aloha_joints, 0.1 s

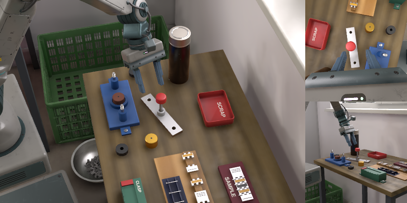R joints 15 24 23 116 -46 52 -56, 509 -66 122, 3 -43 -90, -100 -8 0, 50. Torso joints 432. Base. Camera 102 -978 1180, 27 60 -75, 90 -43 -2
[0.264, 0.427, 0.398, 2.022, -0.800, 0.911, -0.982, 0.46, 0.432, 0.000, 0.000, 0.000]

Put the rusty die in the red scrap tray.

[0.352, 0.356, 0.466, 2.101, -0.567, 0.837, -1.023, 0.46, 0.432, 0.000, 0.000, 0.000]
